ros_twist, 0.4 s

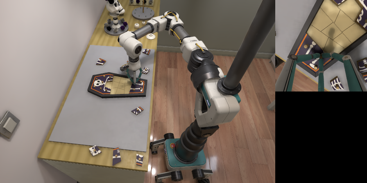R 374 -328 45, 0 0 -100, -1 -100 0, 6, tips 0 -10 198, 8 4 198, -8 4 199. Base. Camera 404 399 920, -4 -59 -80, -100 7 -1

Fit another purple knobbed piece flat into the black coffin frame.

twist: {linear: {x: -0.003, y: 0.000, z: 0.000}, angular: {x: 0.00, y: 0.00, z: 0.00}}
gripper: {position: 0.000}
thumb: {thumb_x: 0.000, thumb_y: -0.029, thumb_z: 0.012}
index: {index_x: 0.042, index_y: 0.027, index_z: 0.024}
middle: {middle_x: -0.042, middle_y: 0.026, middle_z: 0.024}
cmd_vel: {linear: {x: 0.000, y: 0.000}, angular: {z: 0.000}}
